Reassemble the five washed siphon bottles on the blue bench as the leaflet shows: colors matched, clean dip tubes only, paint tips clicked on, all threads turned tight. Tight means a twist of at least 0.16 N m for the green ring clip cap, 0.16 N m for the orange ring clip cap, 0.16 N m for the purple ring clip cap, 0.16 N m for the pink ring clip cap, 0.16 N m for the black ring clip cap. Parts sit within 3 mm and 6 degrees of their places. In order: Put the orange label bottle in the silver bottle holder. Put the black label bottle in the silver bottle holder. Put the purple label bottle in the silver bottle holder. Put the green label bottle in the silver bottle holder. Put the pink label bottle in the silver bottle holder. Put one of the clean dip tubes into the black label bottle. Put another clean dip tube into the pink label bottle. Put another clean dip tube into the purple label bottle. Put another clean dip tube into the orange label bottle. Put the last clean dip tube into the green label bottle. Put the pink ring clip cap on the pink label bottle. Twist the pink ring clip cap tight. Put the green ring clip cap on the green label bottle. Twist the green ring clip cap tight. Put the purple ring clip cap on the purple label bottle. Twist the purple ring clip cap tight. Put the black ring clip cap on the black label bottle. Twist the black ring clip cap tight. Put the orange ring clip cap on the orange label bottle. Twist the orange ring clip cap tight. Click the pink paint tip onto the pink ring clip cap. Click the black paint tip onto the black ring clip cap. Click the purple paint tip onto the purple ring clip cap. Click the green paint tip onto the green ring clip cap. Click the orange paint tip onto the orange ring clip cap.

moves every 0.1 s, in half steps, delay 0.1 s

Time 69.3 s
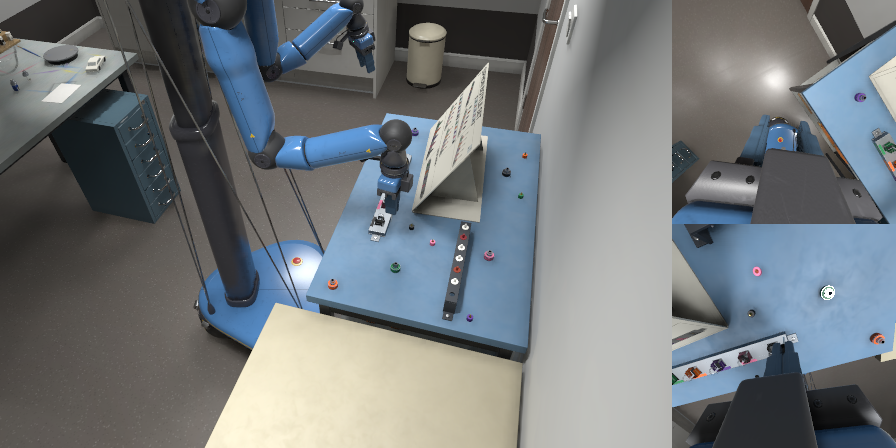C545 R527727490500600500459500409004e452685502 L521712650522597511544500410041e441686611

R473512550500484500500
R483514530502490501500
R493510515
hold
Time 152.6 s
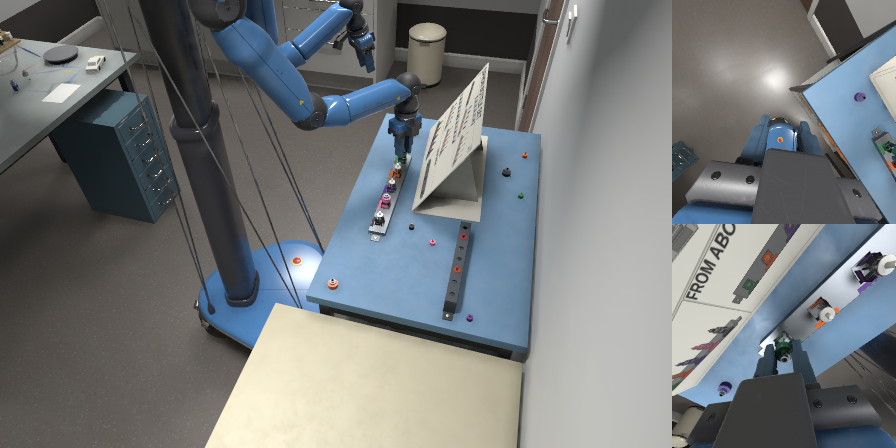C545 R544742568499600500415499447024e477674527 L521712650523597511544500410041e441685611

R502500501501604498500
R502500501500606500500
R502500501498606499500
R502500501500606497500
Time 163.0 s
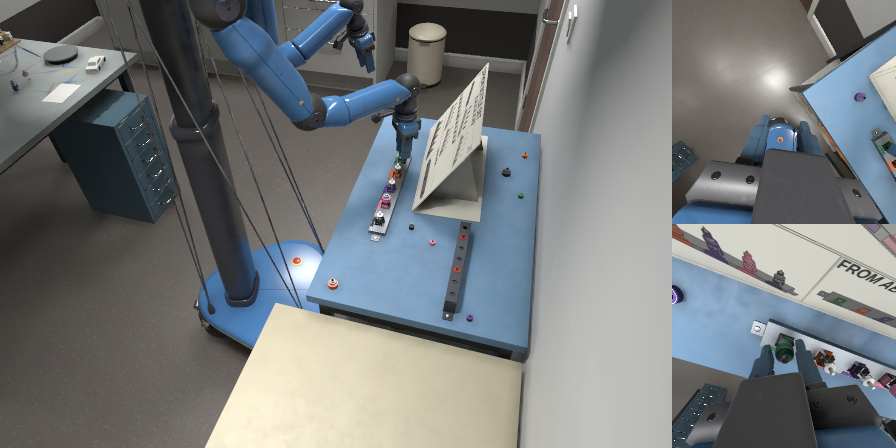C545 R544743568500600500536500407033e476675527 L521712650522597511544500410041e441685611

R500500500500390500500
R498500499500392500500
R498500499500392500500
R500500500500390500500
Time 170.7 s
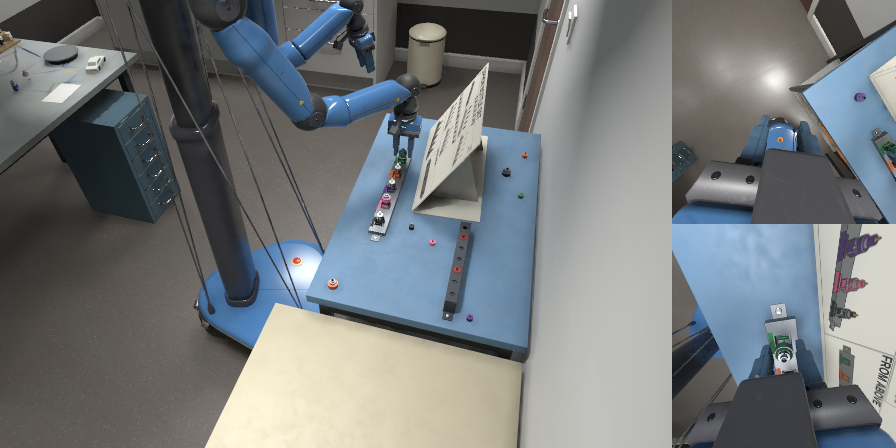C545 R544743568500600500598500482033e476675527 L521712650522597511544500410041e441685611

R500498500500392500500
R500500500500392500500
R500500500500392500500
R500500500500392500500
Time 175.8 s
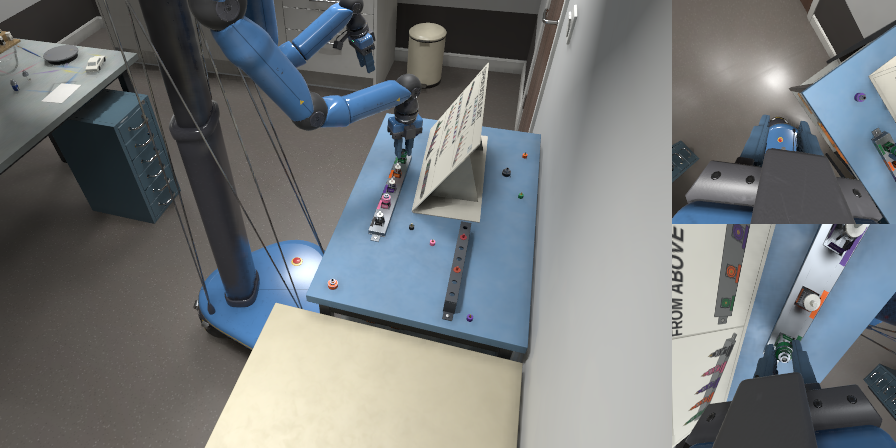C545 R544743568499600500405499470024e477674527 L521712650522597511544500410041e441685611

hold
hold
hold
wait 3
R500476500501500498507 L513510484499506502512
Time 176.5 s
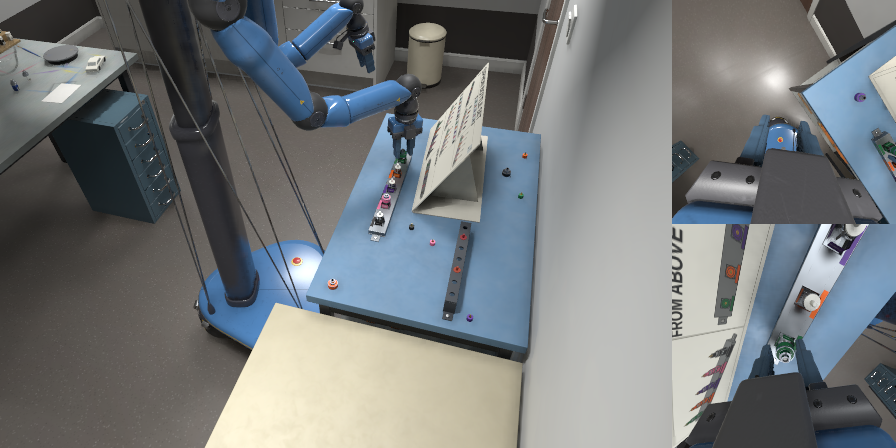C545 R544743568499600500404499471033e477674527 L521712650522597511544500410041e441685611

R500454497500500497500 L529524467498512506500
R495450481498494499500 L546536452498516509500
R486454460496486499500 L556544440497520510500
R479462431494476498500 L561546434497524510500
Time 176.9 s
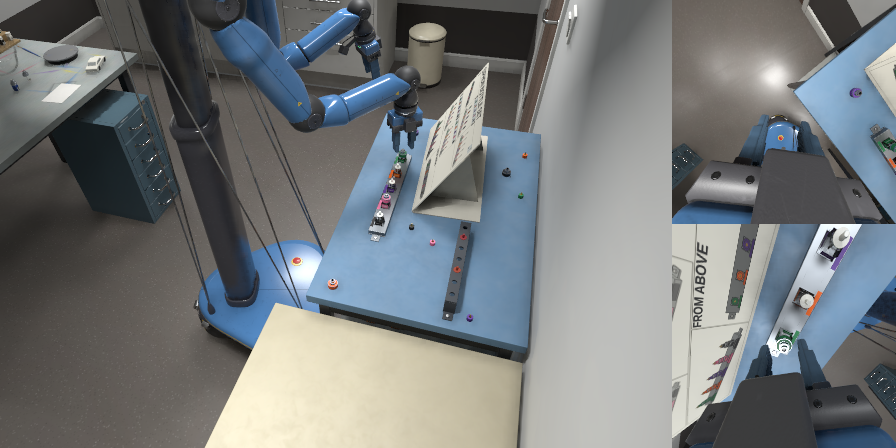C545 R543734565501600499405501468040e473677524 L528718642518598507535500406053e447685613

R473468409494468498500 L561546434497524510500
R467470398491464498500 L561548434497524510500
R467472398490464497500 L561548434497524510500
R467474398491464495500 L561548434497524510500
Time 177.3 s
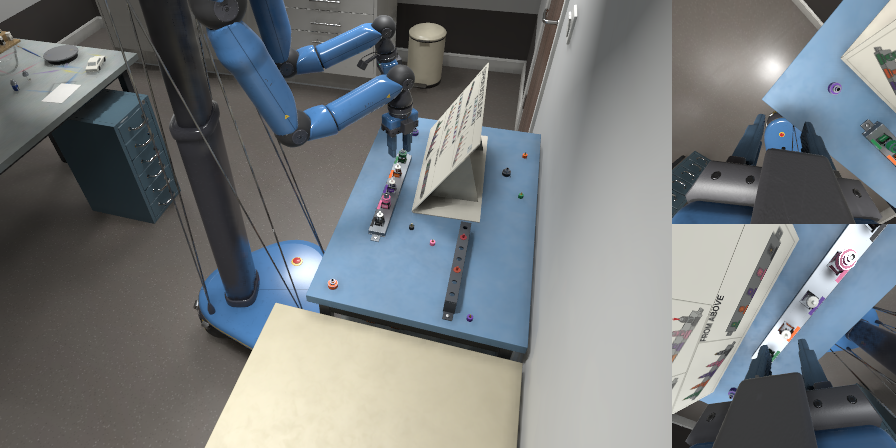C545 R538727549504600496414501449040e465681517 L541728629512599503519501402053e456685614

R468474400491464495500 L560546435497524510500
R469472398491464495500 L555544442497522510500
R469472398494464495500 L547542451498518509500
R469474398494464495500 L532534467501512506500
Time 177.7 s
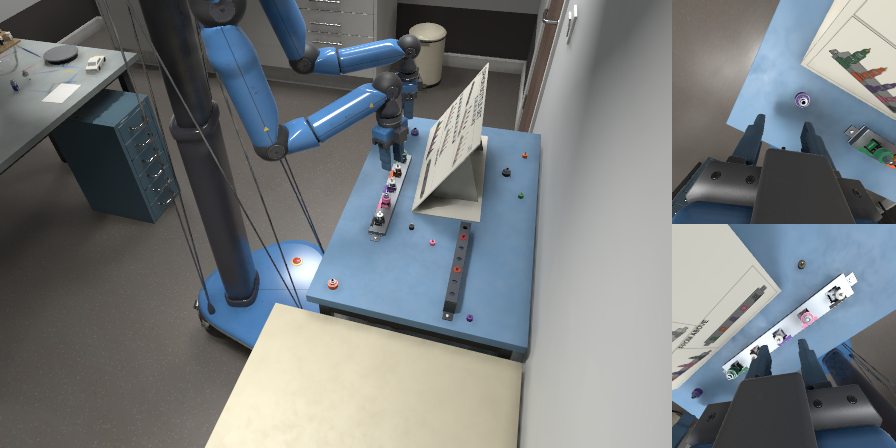C545 R531721527510599492431501427040e452685509 L554738615503600500502500400053e472681613

R468472400492464494500 L518526481500508503500
R468472400493466492500 L508514491
R468472402493466492500
R471476409495468493500
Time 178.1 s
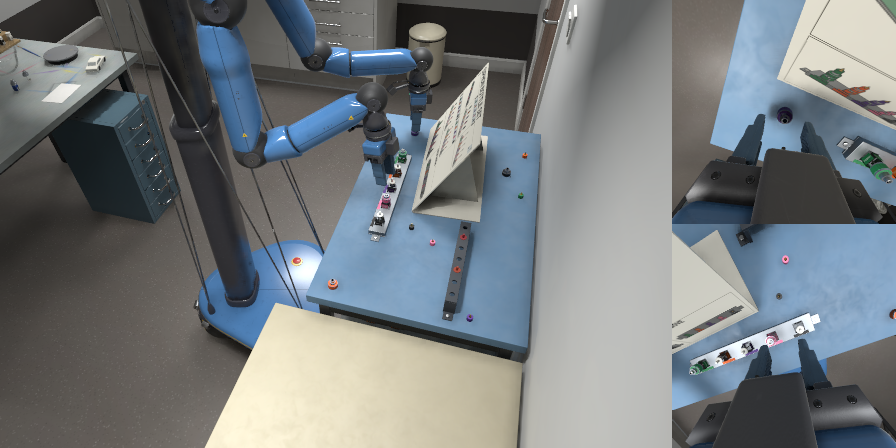C545 R525715504517598492453501412040e440686505 L559744610499600500495500400053e479678612

R475482420495470493500
R482494439497478495500
R490504461497486497500
R495506481
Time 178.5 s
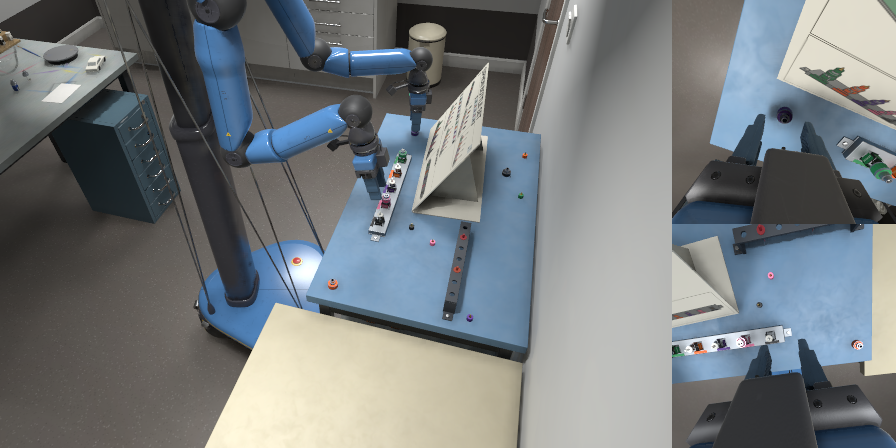C545 R520711487524597494473501404040e434685506 L559744610500600500495500400053e479679612

hold
hold
hold
L501518498
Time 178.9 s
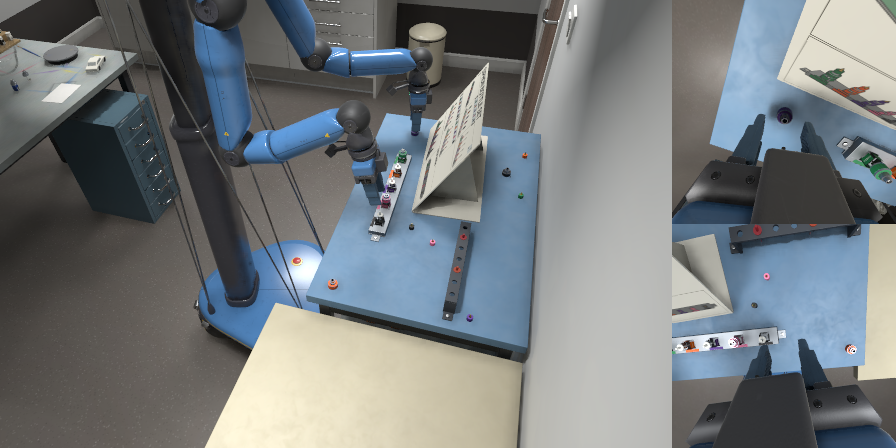C545 R519712485524597494476500403040e433685506 L559744610500600500495500400053e479679612

L504536498
L503538500
L500530500
L500518500
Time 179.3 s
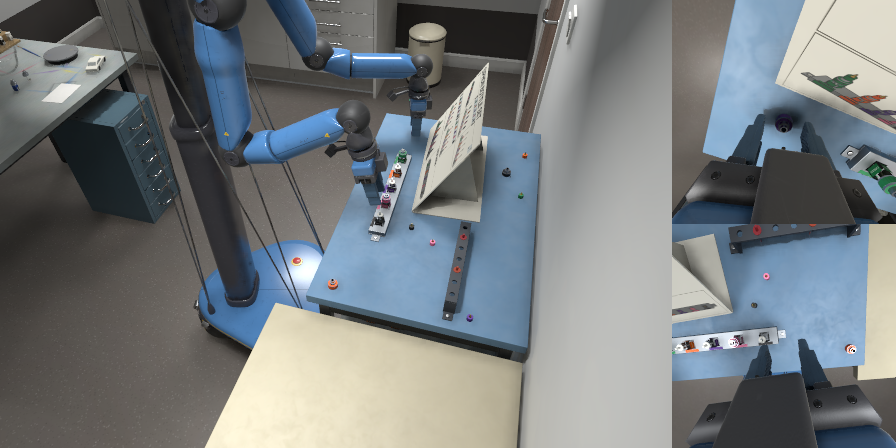C545 R519712485524597494476500403040e433685506 L559750610500600500495500400053e481678612

hold
hold
L497498500500500500460
L497500500500500500460
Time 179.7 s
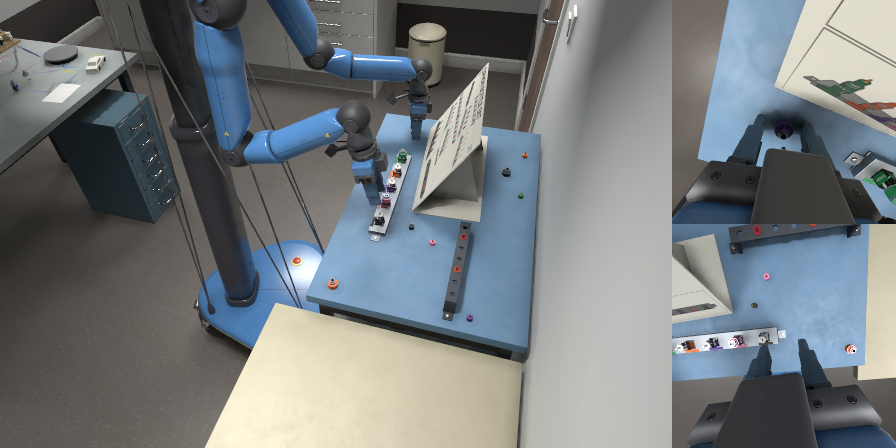C545 R519712485524597494476500403040e433685506 L559753610500600500495500400053e481678612

L500500500500500500460
hold
L500498500500500500460
L500500500500500500470
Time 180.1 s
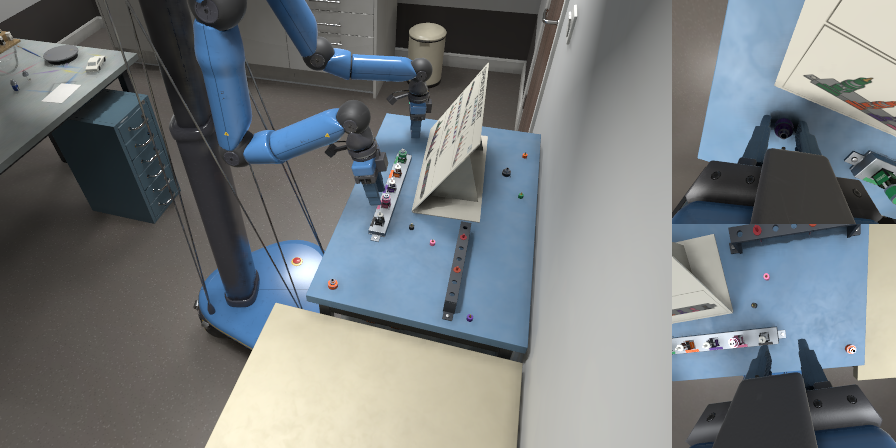C545 R519712485524597494476500403040e433685506 L559753610500600500495500400024e481678612

L500500500
hold
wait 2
L498478499
L498454496
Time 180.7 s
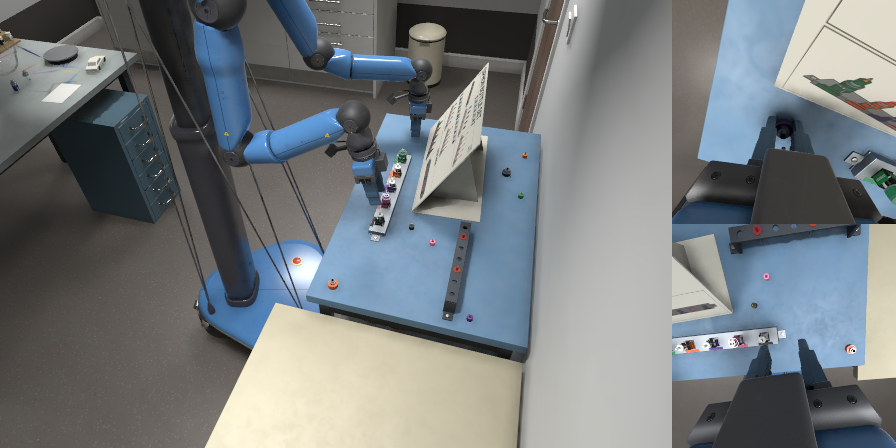C545 R519712485524597494476500403040e433685506 L559752610500600500495500400024e480678612

L494434485500496500500
L490424471500490500500
L480440448500484500500
L474464425500478500500
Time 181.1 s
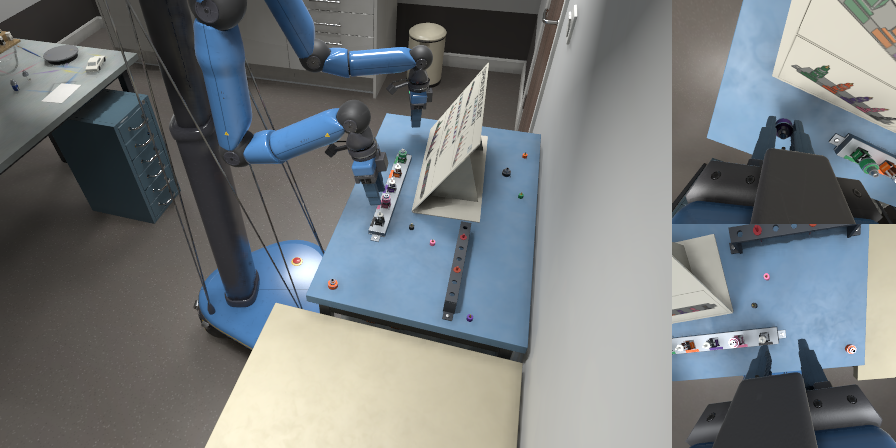C545 R519712485524597494476500403040e433685506 L558739607501600500499500400024e478679611

L469484411499474502500
L467496407499472502500
L466498405500472500500
L466498408500472500500
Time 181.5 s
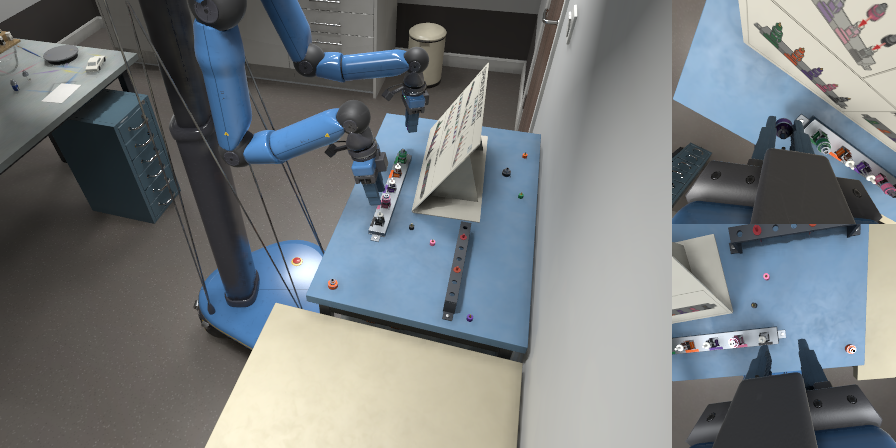C545 R519712485524597494476500403040e433685506 L552735588500600500518500402024e474680606

L466500408499472502500
L467500407499472502500
L469498405498472499500
L467498407498472499500
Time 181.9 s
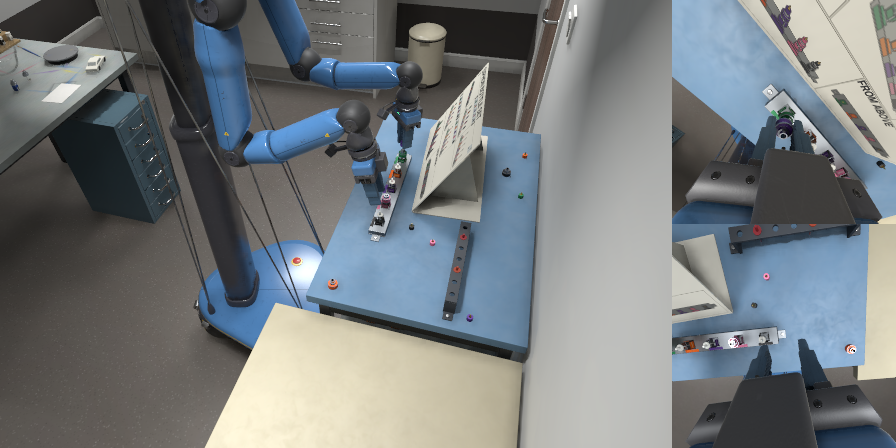C545 R519712485524597494476500403040e433685506 L543734565500600501541501409024e471680598

L466498408499472502500
L468500410499474502500
L471502418498476499500
L475504429498480499500
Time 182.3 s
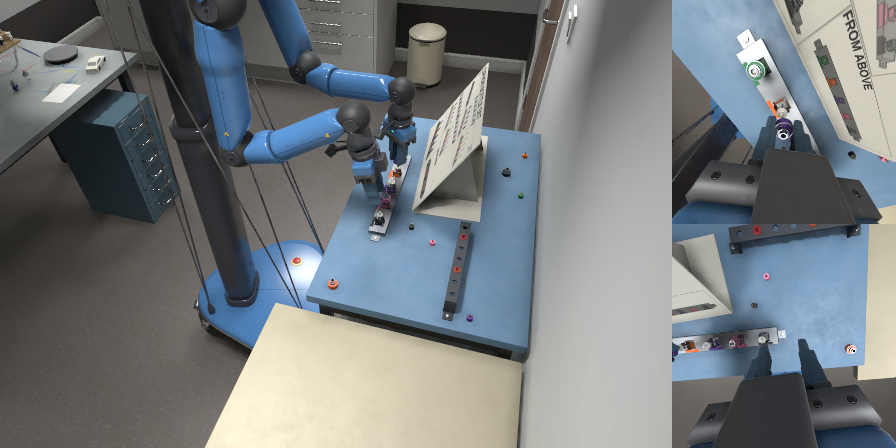C545 R519712485524597494476500403040e433685506 L536734544500600501559501419024e472678591

L483508451497486500500
L490512471499490502500
L494508488
L498502496
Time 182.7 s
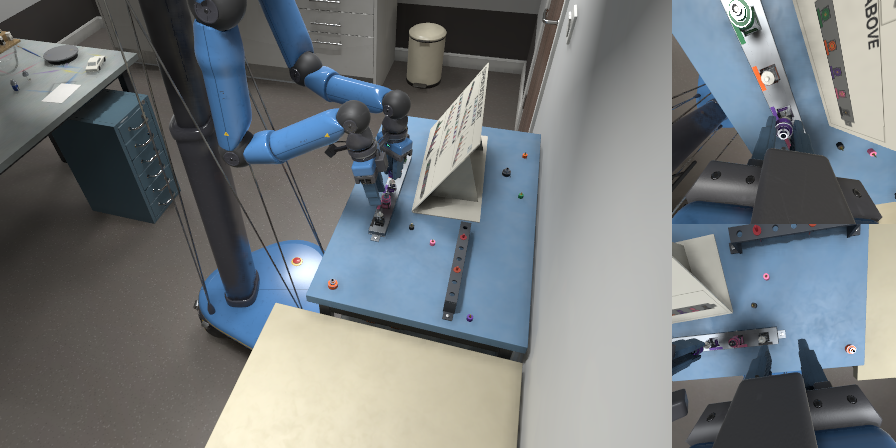C545 R519712485524597494476500403040e433685506 L533736535500600500567500425024e473677587

hold
hold
hold
L500508500
L500520500
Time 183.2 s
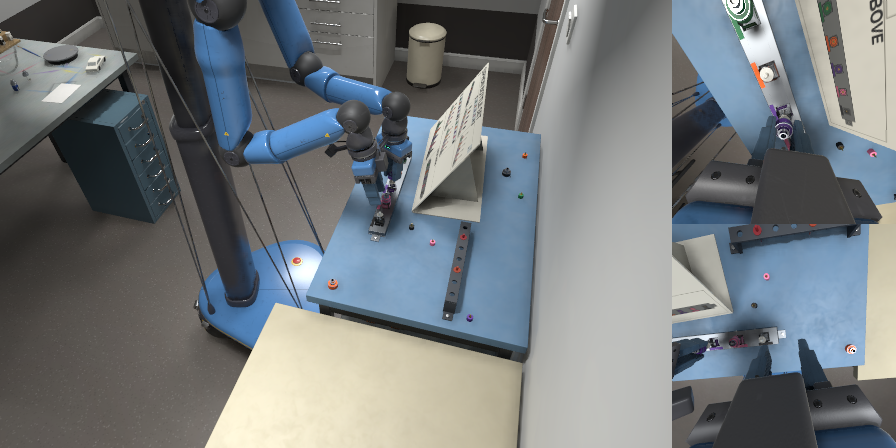C545 R519712485524597494476500403040e433685506 L533737534500600500567500426024e473677587

L501522498
L500520500
L500512500
hold
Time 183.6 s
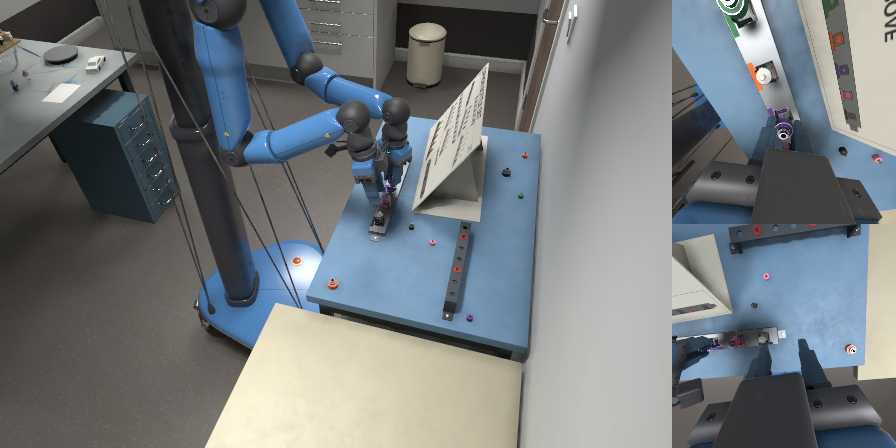C545 R519712485524597494476500403040e433685506 L533741534500600500567500426024e473677587

hold
L500500500501548498500
L500502500500598500500
L500502500500612500500
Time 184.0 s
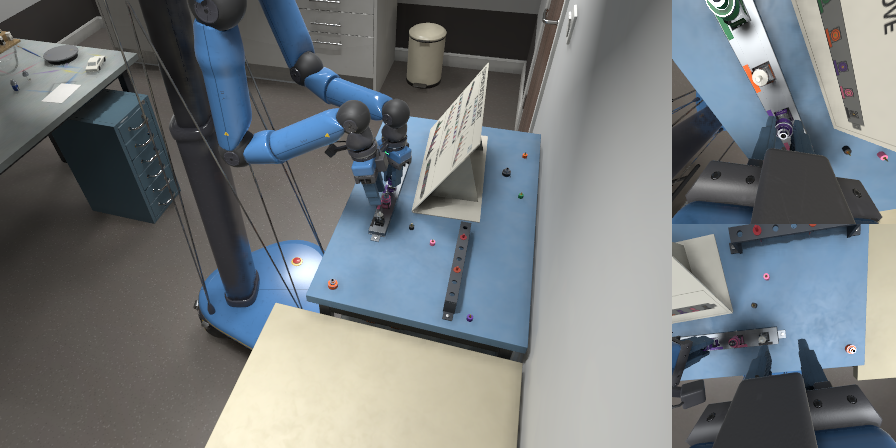C545 R519712485524597494476500403040e433685506 L533742534500600500546500411024e473677587

L500502500500614500500
L499502502500614500500
L499502502500614500500
L499502502502614501500
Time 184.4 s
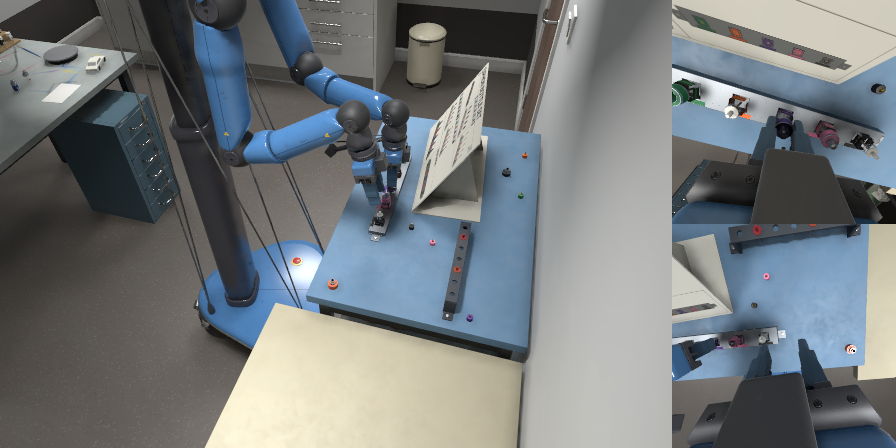C545 R519712485524597494476500403040e433685506 L533742534500600500471500404024e473677587

L499502502503614500500
L499502502501616498500
L500502503500616500500
L500502503502614501500
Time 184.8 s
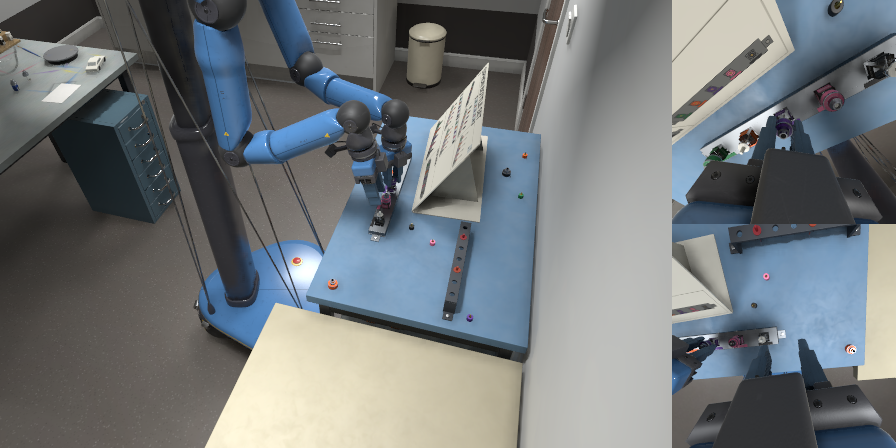C545 R519712485524597494476500403040e433685506 L533742534501600500404501471024e473677587

L502502501502614501500
L502502501503614500500
L500502503501614498500
L500502503500614500500
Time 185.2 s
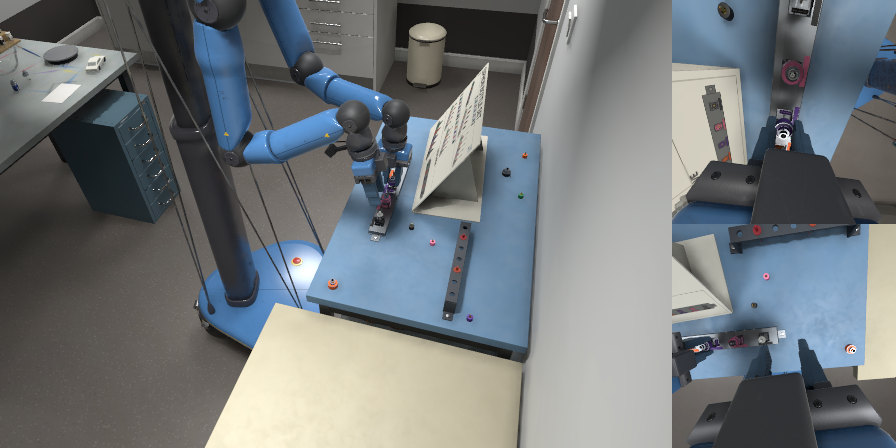C545 R519712485524597494476500403040e433685506 L533742534500600500411500546024e473677586

L502502501500614500500
L502502501500616500500
L502502501501616498500
L502502501501614498500
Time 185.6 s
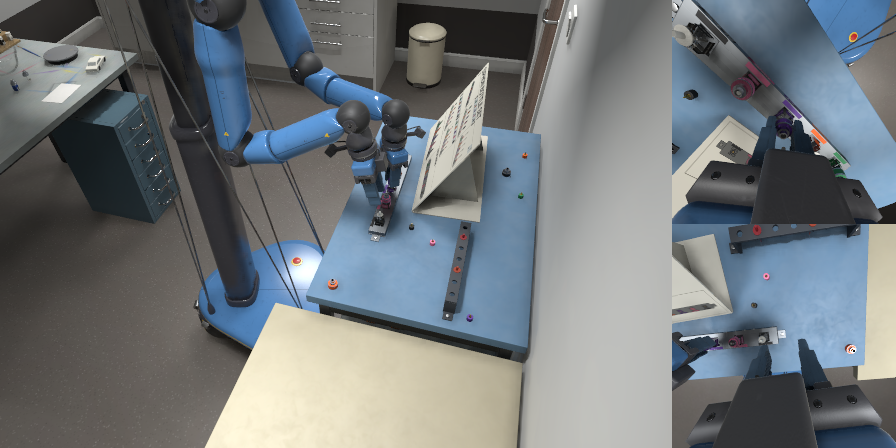C545 R519712485524597494476500403040e433685506 L533742534500600500479500598024e473677587

L502502501500606500500
L502502501500566500500
hold
hold
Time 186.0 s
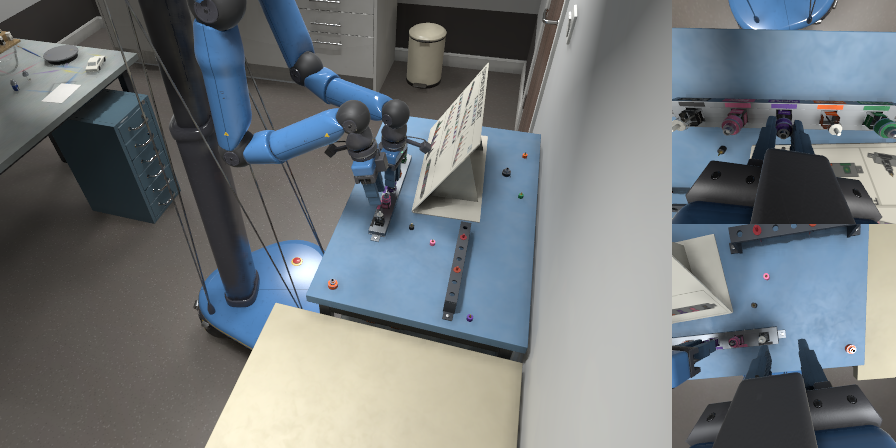C545 R519712485524597494476500403040e433685506 L533742534500600500549500587024e473677587

hold
L500500500500500500500
hold
hold
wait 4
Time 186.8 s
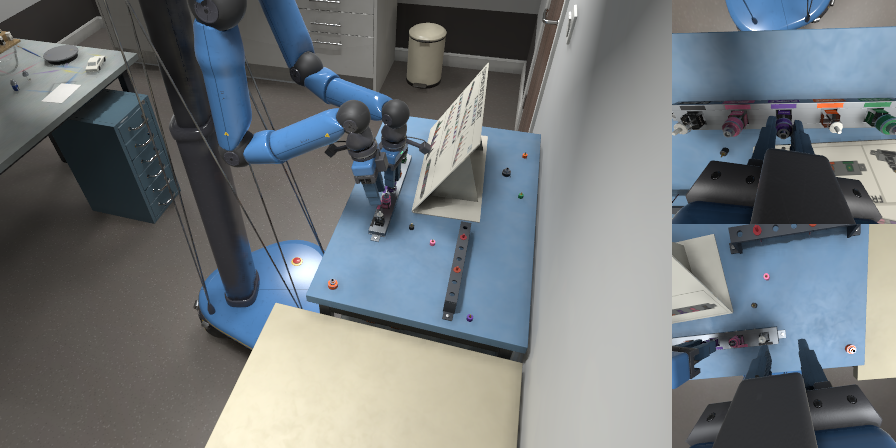C545 R519712485524597494476500403040e433685506 L533742534500600500550500587024e473677587

hold
L500500500500500500510
hold
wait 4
L500498500500490500500
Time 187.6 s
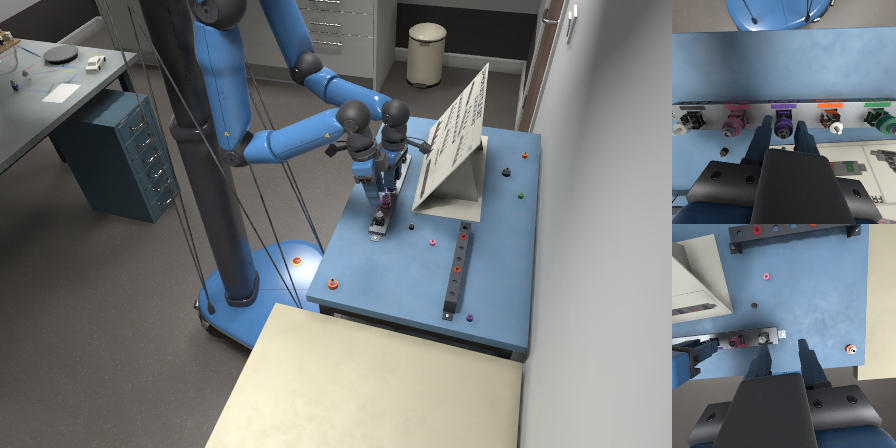C545 R519712485524597494476500403040e433685506 L533742534500600500550500587034e473677587

L500500500501448498500
L502502501501408498500
L500502500500394500500
L500500500500392500500
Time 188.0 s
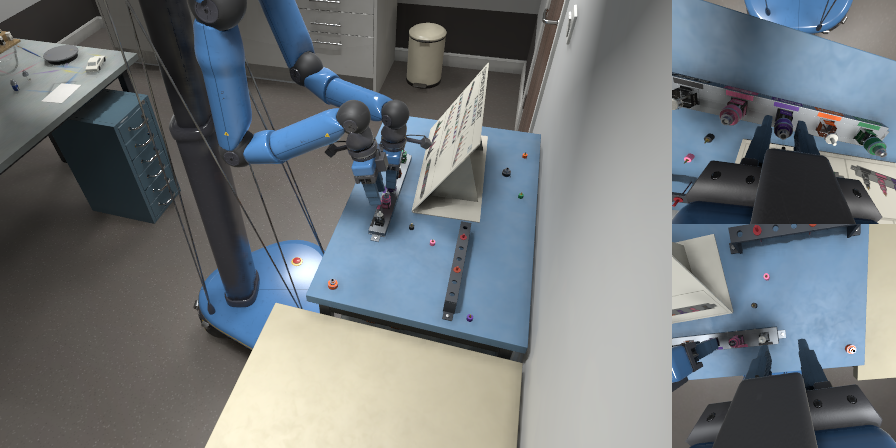C545 R519712485524597494476500403040e433685506 L533742534500600500504500600034e473677587

L499500502500390500500
L499500502500390500500
L500498500500392500500
L500498500498392499500
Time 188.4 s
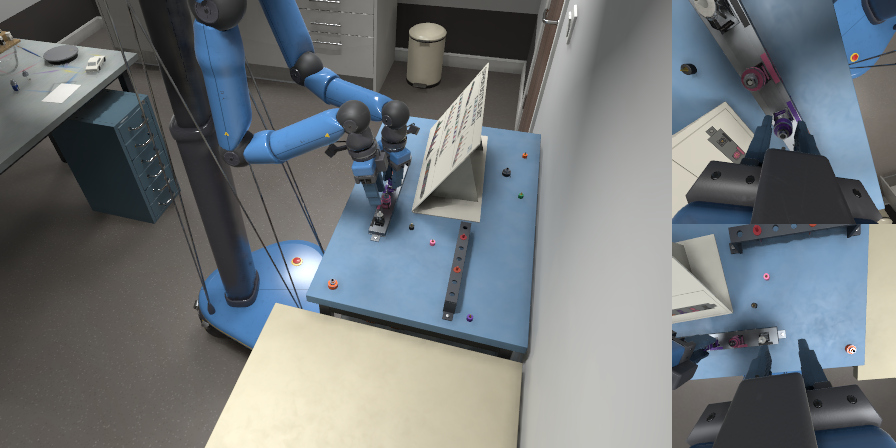C545 R519712485524597494476500403040e433685506 L533742534500600500429500570034e473677587

L500500500498390499500
L500500500500390500500
L500500500500390500500
L500500500500392500500
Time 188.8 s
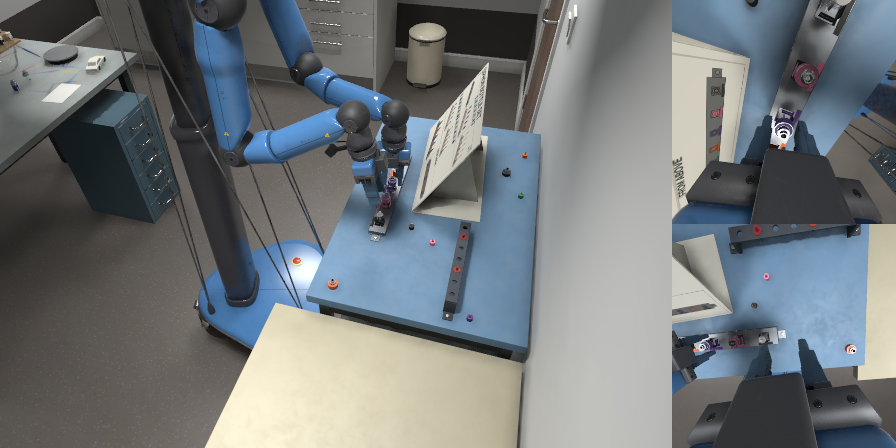C545 R519712485524597494476500403040e433685506 L533742534500600500400500493034e473677587

L500500500500392500500
L500498500500390500500
L500498500500390500500
L500500500498390499500
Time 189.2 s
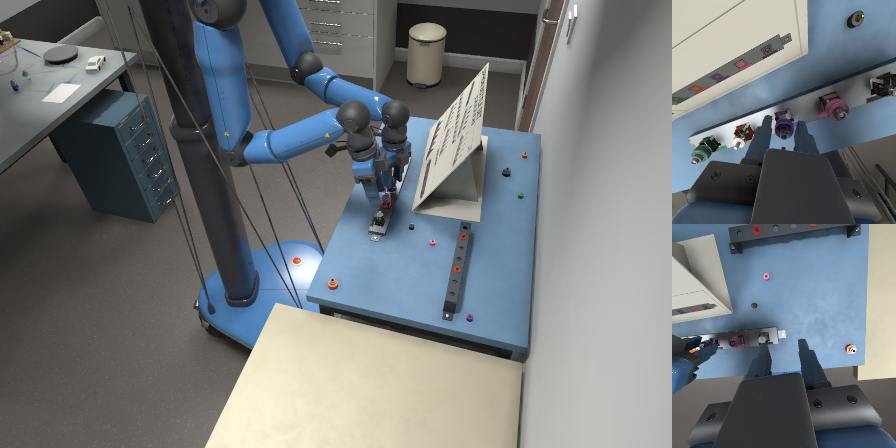C545 R519712485524597494476500403040e433685506 L533742534500600500430500428034e473677587

L499500502498390499500
L499500502500392500500
L500500500500392500500
L500500500500390500500
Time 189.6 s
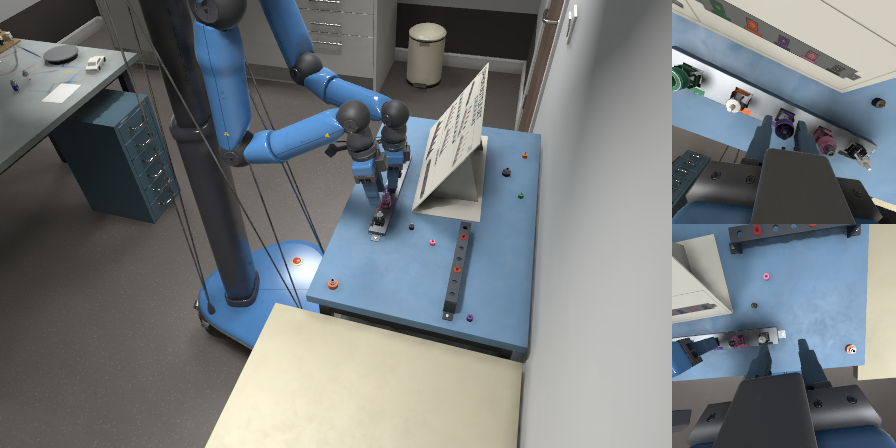C545 R519712485524597494476500403040e433685506 L533742534500600500507500400034e473677587

L498498499500390500500
L500498500498392499500
L500500500498392499500
L500500500500392500500
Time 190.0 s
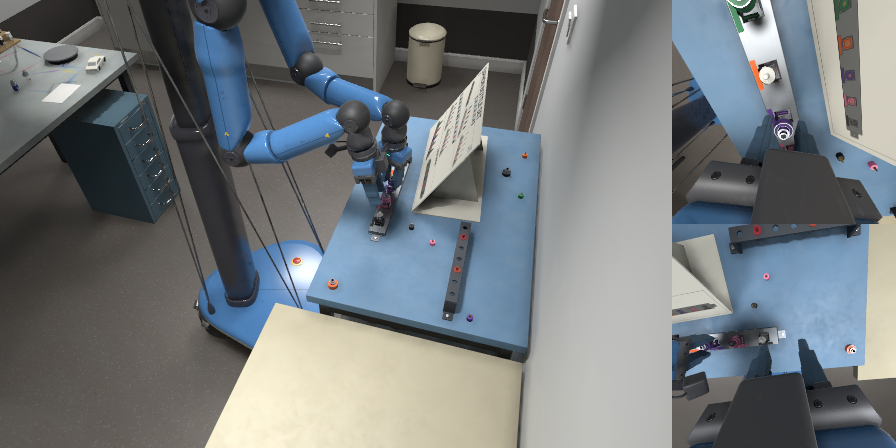C545 R519712485524597494476500403040e433685506 L533742534500600500585500447034e473677587

L500498500500390500500
L500500500500390500500
L500500500498392499500
L500500500498402499466
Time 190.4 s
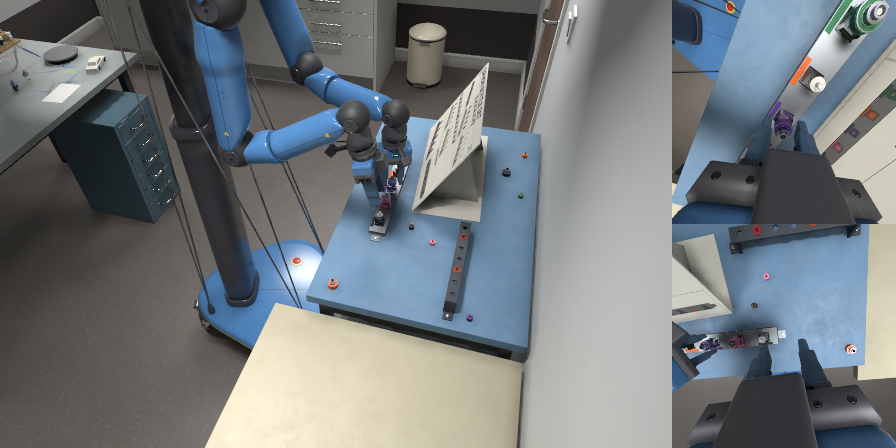C545 R519712485524597494476500403040e433685506 L533742534500600500598500518034e473677587

L499500502500442500500
hold
L500498500500498500500
hold
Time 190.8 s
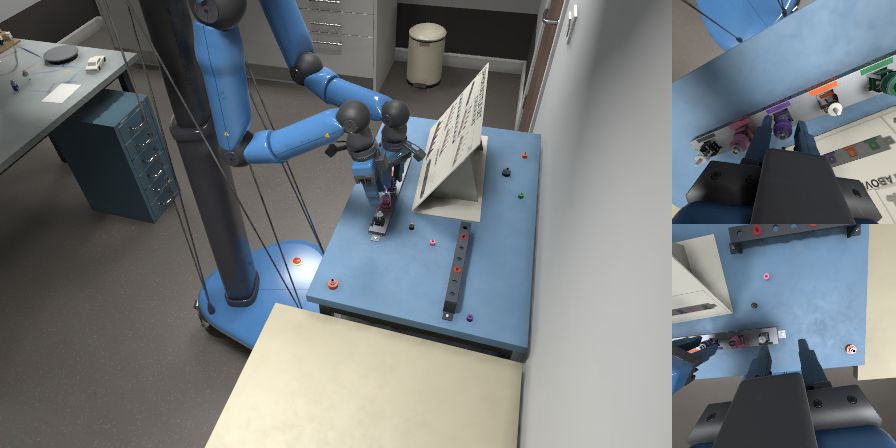C545 R519712485524597494476500403040e433685506 L533742534500600500580500560030e473677587

hold
L500500500500510500500
L500500500500550500500
L500500500500590500500
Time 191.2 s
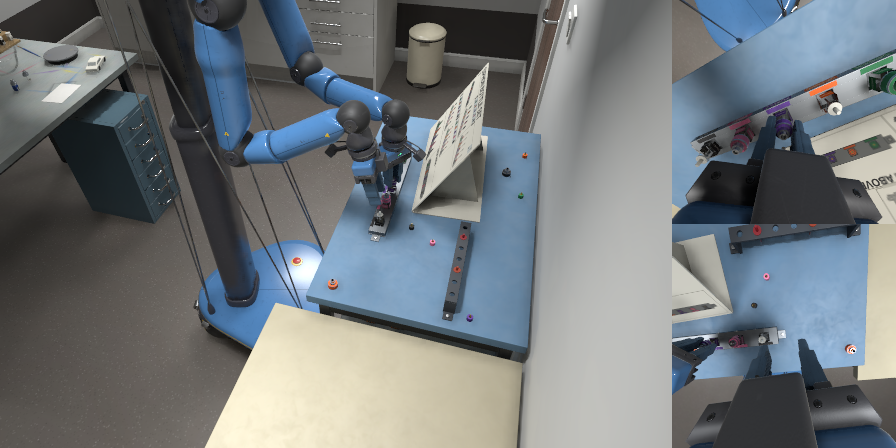C545 R519712485524597494476500403040e433685506 L533742534500600500582500558024e473677587

L500500500500606500500
L500500500500610500500
L498500499500610500500
L498500499500610500500
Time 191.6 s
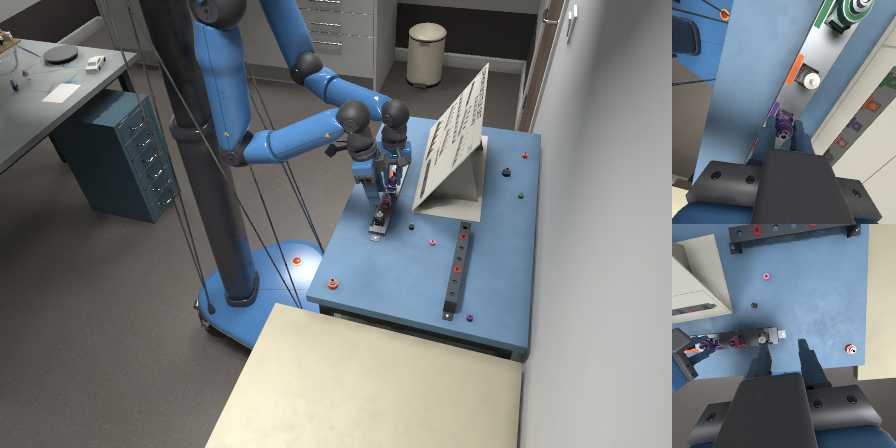C545 R519712485524597494476500403040e433685506 L533742534500600500597500475024e473677587

L500500500502610501500
L499500502502608501500
L499500502502608501500
L499500502502610501500
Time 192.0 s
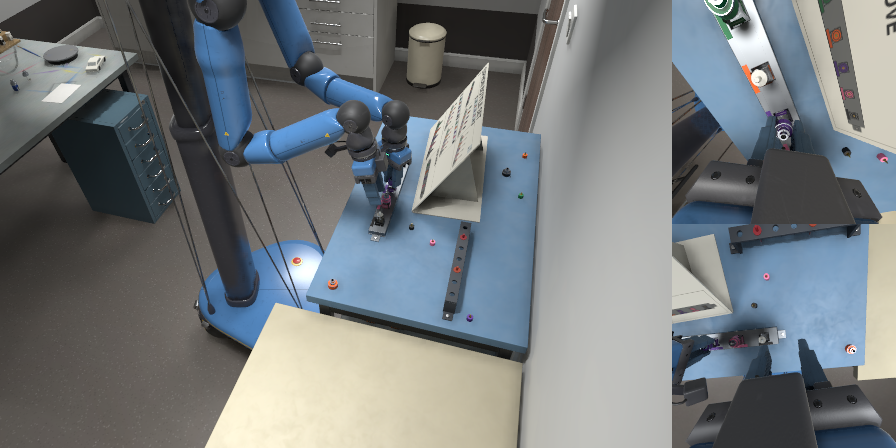C545 R519712485524597494476500403040e433685506 L533743534501600500555500417024e473677587

L499500502502610501500
L499500502502608501500
L499500502502608501500
L499500502500610500500
